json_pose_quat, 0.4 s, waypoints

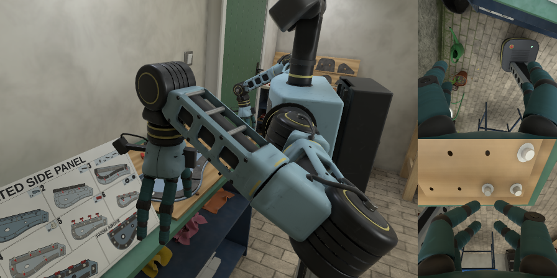R 209 -618 900, -26 7 -96, -26 -96 0, 19, tips 18 -18 131, 19 18 131, -19 18 131, -19 -18 131. L 272 409 1124, 0 0 -100, 0 -100 0, 112, tips 19 66 131, 19 -66 131, -19 -66 131, -19 66 131. Base. Camera 118 825 1444, 19 -90 -38, -97 -22 5
{"right": {"position": [0.209, -0.618, 0.900], "rotation": [0.017, -0.982, 0.132, 0.133], "gripper": 0.019, "thumb": [0.018, -0.018, 0.131], "index": [0.019, 0.018, 0.131], "middle": [-0.019, 0.018, 0.131], "ring": [-0.019, -0.018, 0.131]}, "left": {"position": [0.272, 0.409, 1.124], "rotation": [0.000, -1.000, 0.000, 0.001], "gripper": 0.112, "thumb": [0.019, 0.066, 0.131], "index": [0.019, -0.066, 0.131], "middle": [-0.019, -0.066, 0.131], "ring": [-0.019, 0.066, 0.131]}, "base": [0.000, 0.000, 0.000]}

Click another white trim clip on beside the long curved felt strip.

{"right": {"position": [0.209, -0.618, 0.874], "rotation": [0.017, -0.982, 0.132, 0.131], "gripper": 0.018, "thumb": [0.019, -0.016, 0.131], "index": [0.019, 0.015, 0.131], "middle": [-0.019, 0.016, 0.131], "ring": [-0.019, -0.016, 0.131]}}
